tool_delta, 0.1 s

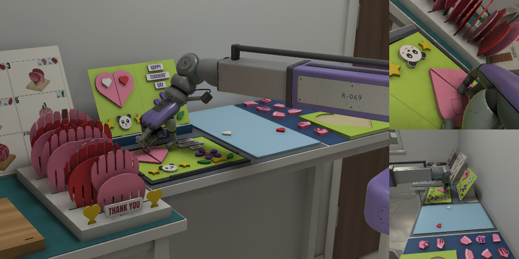R -79 597 1549, 0 100 0, -82 0 -57, 23, tips 16 18 107, 16 79 106, 7 33 70, -8 29 64, -17 31 57. Base. Camera 601, 1 33 95, 100 -2 0

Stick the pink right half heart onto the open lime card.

R500499506500500500485t500510497i501490497m500500500r500500499l501500501 B500500500
